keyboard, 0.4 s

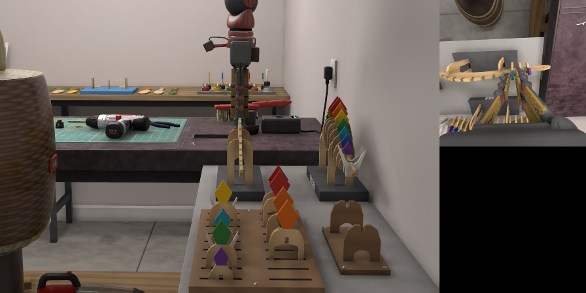R 51 230 1645, -1 100 1, 2 -1 100, 13. Camera 382, 0 19 98, 100 0 0

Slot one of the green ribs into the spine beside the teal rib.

> d2 r43 s36 z5
